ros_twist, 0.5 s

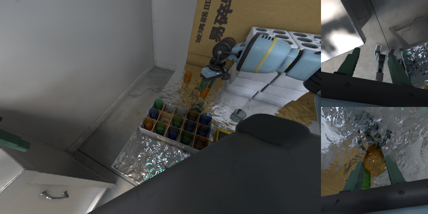R 505 -464 71, 1 0 -100, 5 100 0, 42. L 419 257 221, -1 1 -100, 2 -100 -1, 57. Base. Head -26 52. Camera 203 -33 476, 56 -27 -79, -43 -90 0

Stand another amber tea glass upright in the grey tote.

right_twist: {linear: {x: -0.011, y: 0.030, z: 0.145}, angular: {x: 0.00, y: 0.00, z: 0.00}}
right_gripper: {position: 0.033}
left_twist: {linear: {x: 0.000, y: 0.000, z: 0.000}, angular: {x: 0.00, y: 0.00, z: 0.00}}
left_gripper: {position: 0.057}
cmd_vel: {linear: {x: 0.000, y: 0.000}, angular: {z: 0.000}}
head: {pan: 0.00, tilt: 0.00}
